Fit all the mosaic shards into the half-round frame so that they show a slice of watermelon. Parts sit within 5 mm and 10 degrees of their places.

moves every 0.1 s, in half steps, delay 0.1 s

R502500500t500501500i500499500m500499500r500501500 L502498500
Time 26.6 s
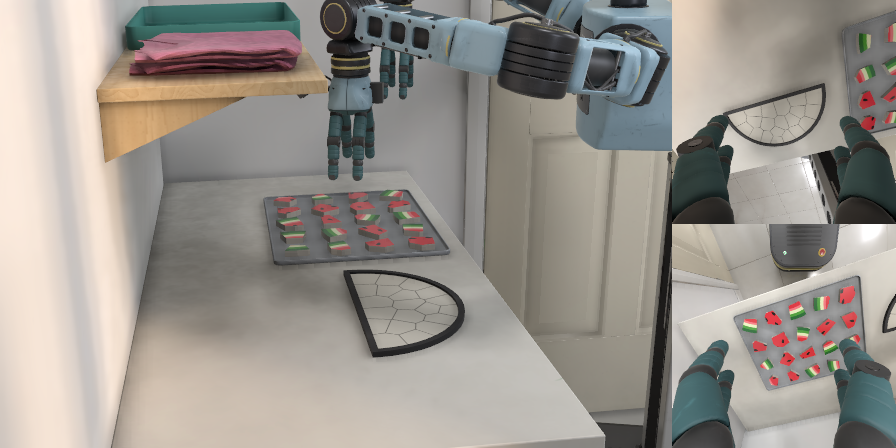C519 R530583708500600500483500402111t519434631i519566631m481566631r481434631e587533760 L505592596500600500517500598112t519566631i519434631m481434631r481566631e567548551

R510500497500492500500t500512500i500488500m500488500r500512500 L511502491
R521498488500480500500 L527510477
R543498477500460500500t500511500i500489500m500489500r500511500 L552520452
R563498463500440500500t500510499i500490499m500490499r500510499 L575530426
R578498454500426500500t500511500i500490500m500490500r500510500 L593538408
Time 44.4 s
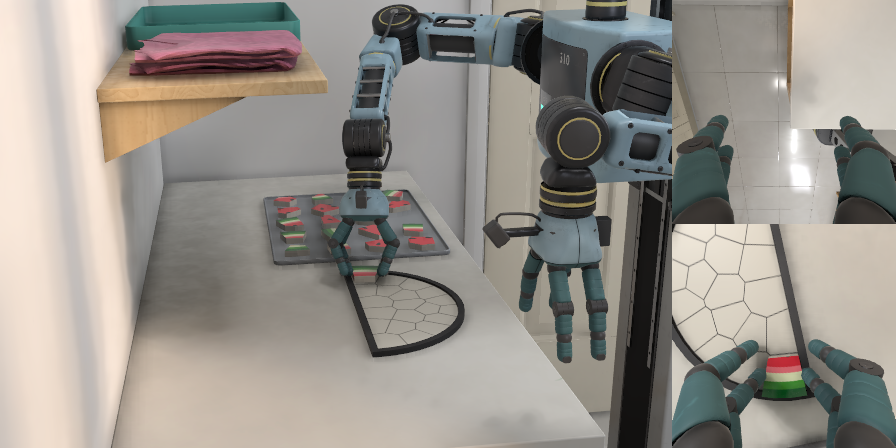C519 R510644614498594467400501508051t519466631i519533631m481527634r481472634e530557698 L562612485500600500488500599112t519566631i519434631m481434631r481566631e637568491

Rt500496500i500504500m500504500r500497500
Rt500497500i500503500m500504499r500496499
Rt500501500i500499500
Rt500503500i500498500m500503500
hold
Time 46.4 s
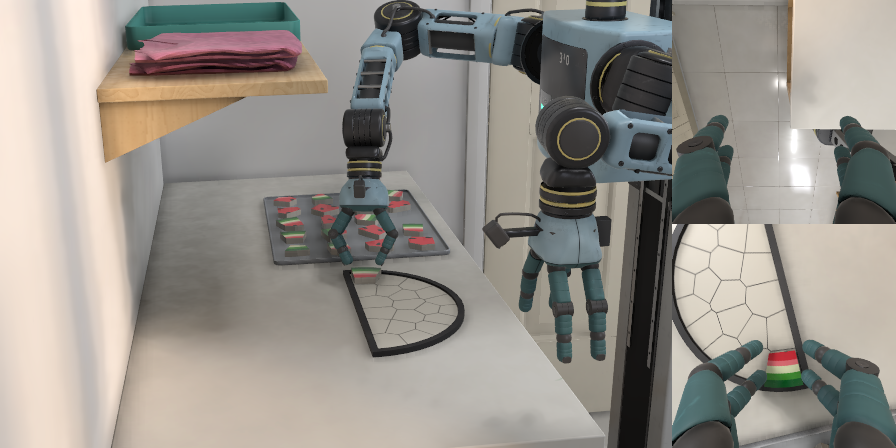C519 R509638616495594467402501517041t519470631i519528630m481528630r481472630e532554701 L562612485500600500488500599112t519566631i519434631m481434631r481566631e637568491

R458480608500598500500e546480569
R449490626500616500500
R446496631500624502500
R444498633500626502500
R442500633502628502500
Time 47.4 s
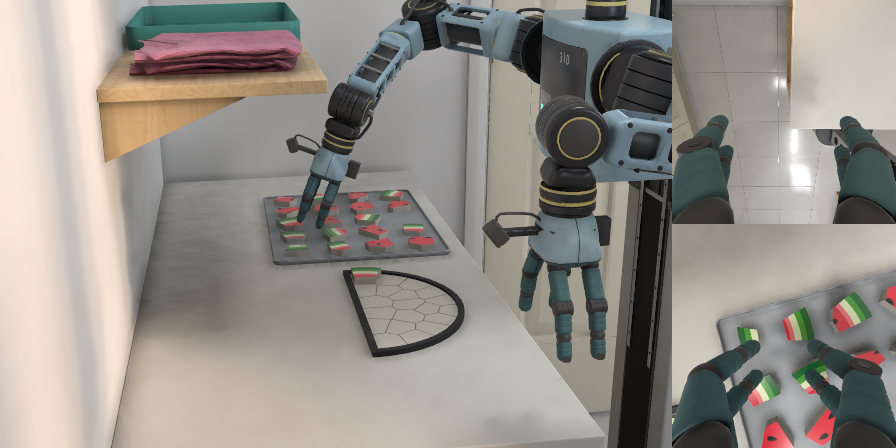C519 R486635666467594506522501597048t519468631i519532631m481532631r481468631e546553720 L562612485500600500488500599112t519566631i519434631m481434631r481566631e637568491

R438502630504624499500
R447504614502608500500
R457508592502588502500
R472514565502562502500
R481520540502538502500
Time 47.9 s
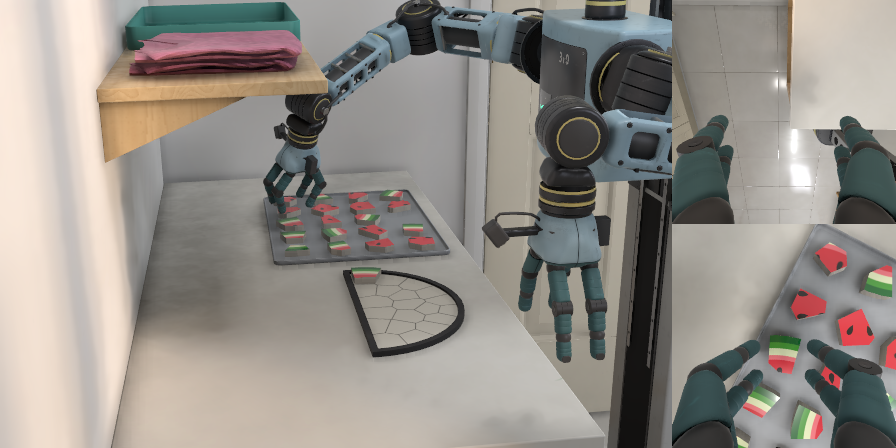C519 R475636691482594528585501553048t519468631i519532631m481532631r481468631e543555717 L562612485500600500488500599112t519566631i519434631m481434631r481566631e637568491

R492520520502520500500
R498518509
hold
hold
hold
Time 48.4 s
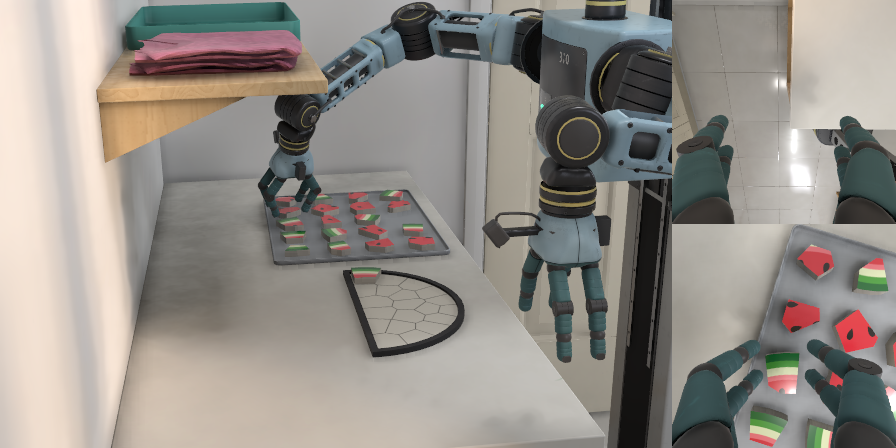C519 R473640694486594531591500542048t519468631i519532631m481532631r481468631e541557715 L562612485500600500488500599112t519566631i519434631m481434631r481566631e637568491

hold
R500512500e492500491
R498522498
R498528498
R498526500
R500518500
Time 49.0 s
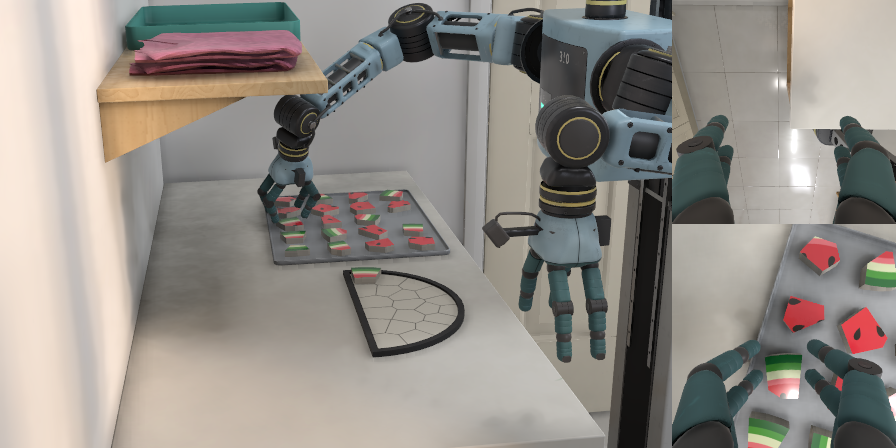C519 R473643694486594531591500542048t519468631i519532631m481532631r481468631e539558713 L562612485500600500488500599112t519566631i519434631m481434631r481566631e637568491

R502512502
hold
hold
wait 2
Rm500488501r500512501
hold
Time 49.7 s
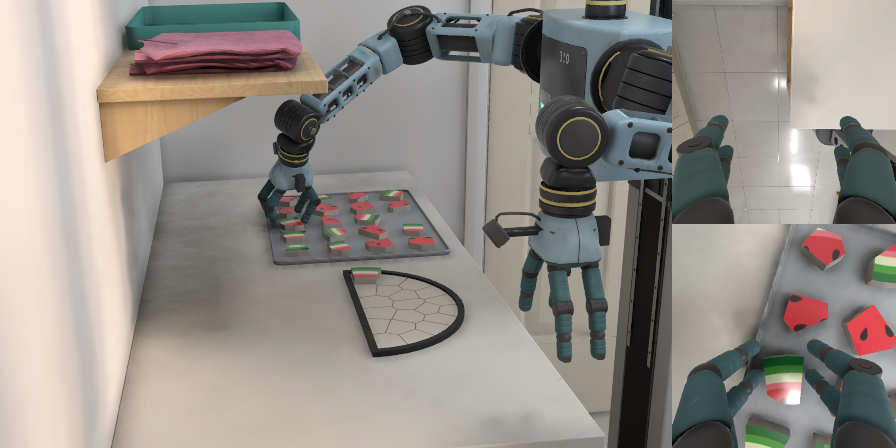C519 R473645694486594531591500542048t519468631i519532631m481531631r481468631e539559713 L562612485500600500488500599112t519566631i519434631m481434631r481566631e637568491

Rm500488500r500512500
Rm500486499r500514499
Rm500485498r500515498
hold
Rm500485497
R500502502
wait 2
R500484502
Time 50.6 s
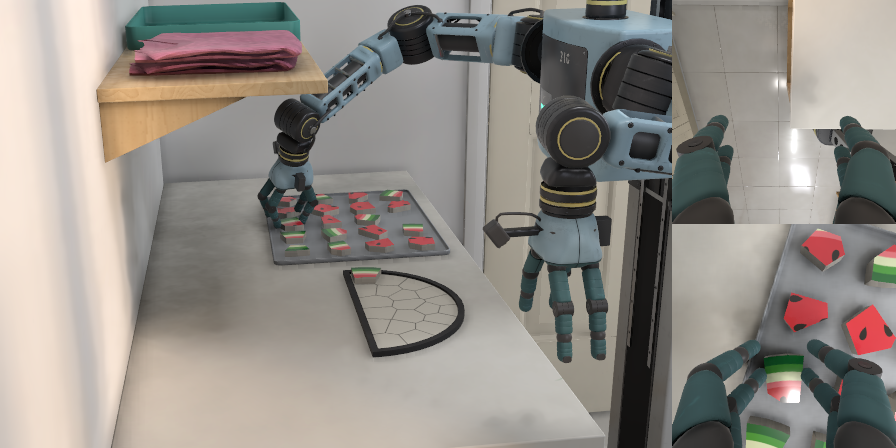C519 R473645694486594531591500542048t519468631i519532631m481526634r481473634e539559713 L562612485500600500488500599112t519566631i519434631m481434631r481566631e637568491

R502464498500498500500
R508444480500488500500
R519438451500472500500
R532450414500448500500
R544468381500428500500e502478500
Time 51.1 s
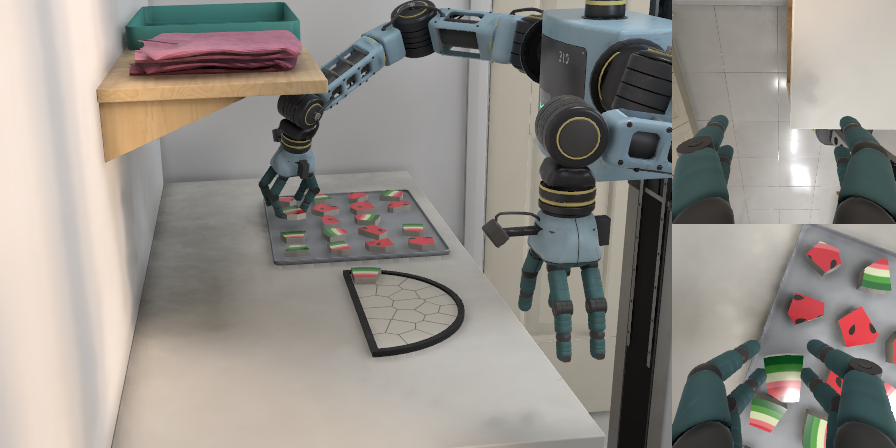C519 R474637689483594529586500550048t519468631i519532631m481526634r481473634e540556714 L562612486500600500488500599112t519566631i519434631m481434631r481566631e637568491

R551484362500416500500e491482487
R553494353500410500500e484488479
R555498351500410500500e478490472
R555500353500408498500e472494463
R555500353498408498500e472492459
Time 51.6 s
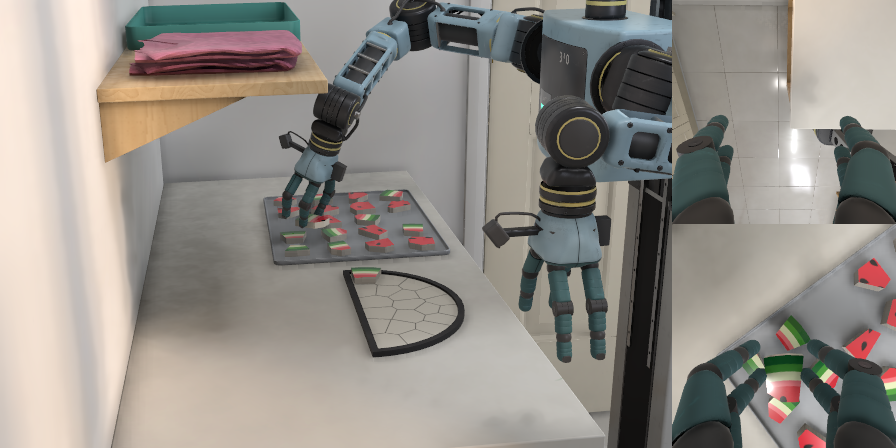C519 R484634660469594515543499590048t519468631i519532631m481526634r481473634e539552712 L562612485500600500488500599112t519566631i519434631m481434631r481566631e637568491

R553500351498408498500e468492451
R553500351498408500500
R551500352498408500500
R551500352498408498500
R551500352498408498500
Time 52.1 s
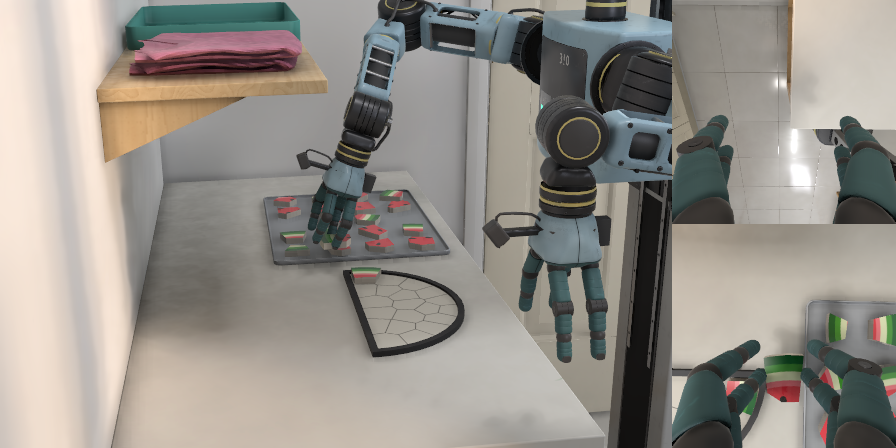C519 R494634629466594493478499598048t519468631i519532631m481526634r481473634e532551701 L562612485500600500488500599112t519566631i519434631m481434631r481566631e637568491

R550498350498408498500e467504415
R550498350498408500500e470506408
R550500350498408500500e475510403
R550500350496408501500e481518400
R550500350496408499500e487522392
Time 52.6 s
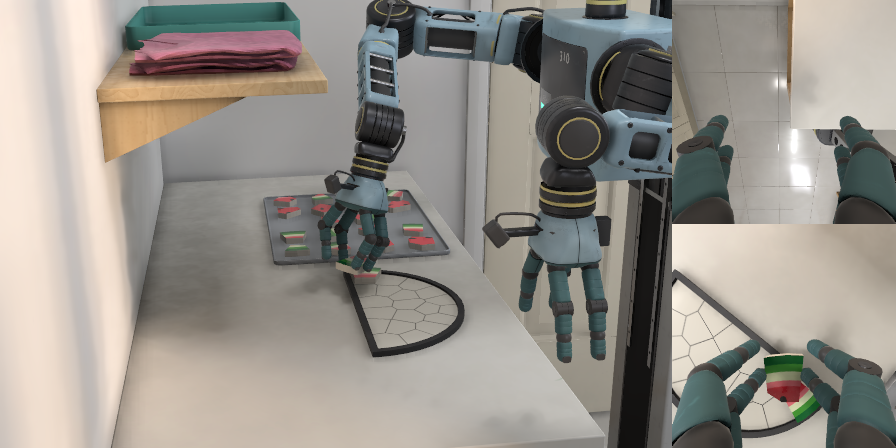C519 R504634597478594475423499564048t519468631i519532631m481526634r481473634e525552683 L562612485500600500488500599112t519566631i519434631m481434631r481566631e637568491

R548498350496408499500e493534389
R548498348498408498500
R546498350498410500500
R544506367496422501500
R536512393496436501500
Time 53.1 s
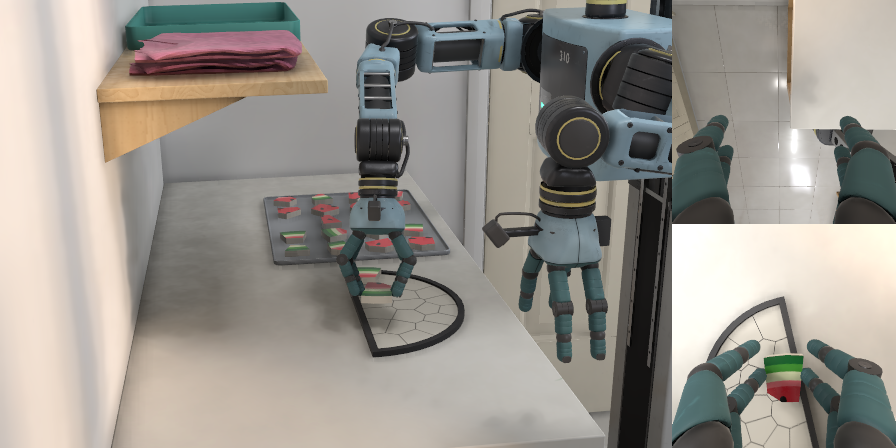C519 R515634563500594467400500498048t519468631i519532631m481526634r481473634e525561655 L562612485500600500488500599112t519566631i519434631m481434631r481566631e637567491

R527522428496456499500
R516528454496472499500
R508528478498486500500
R504522491
R504514499
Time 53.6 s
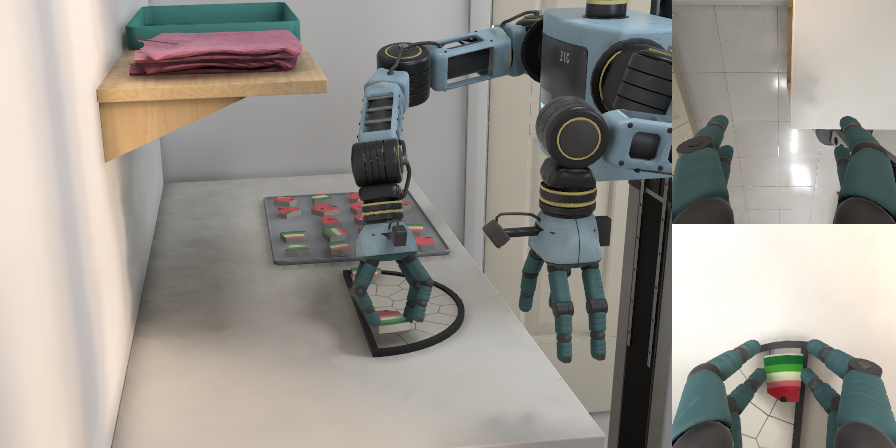C519 R519639553508594467403500477048t519468631i519532631m481526634r481473634e529567645 L562612485500600500488500599112t519566631i519434631m481434631r481566631e637567491

R502506500
R502502502498500500500
hold
hold
hold
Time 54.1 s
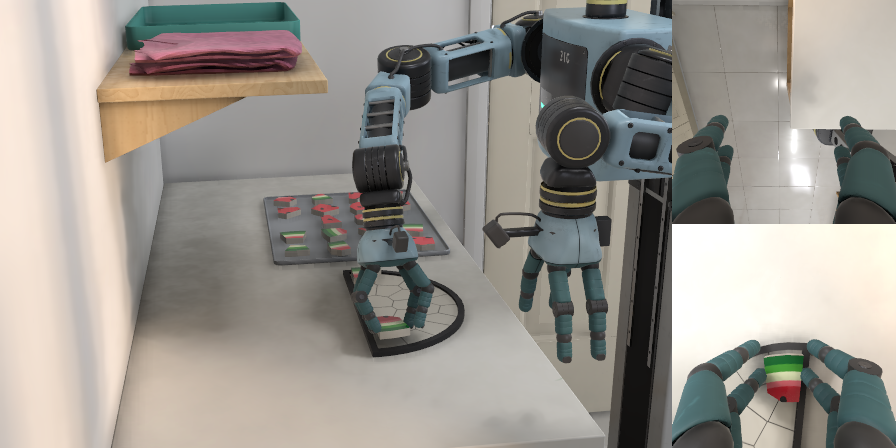C519 R519641553508594466403500476048t519468631i519532631m481526634r481473634e529568644 L562612485500600500488500599112t519566631i519434631m481434631r481566631e637567491

R502500500
R502504500
R502510500
R502514502
R500514500
hold
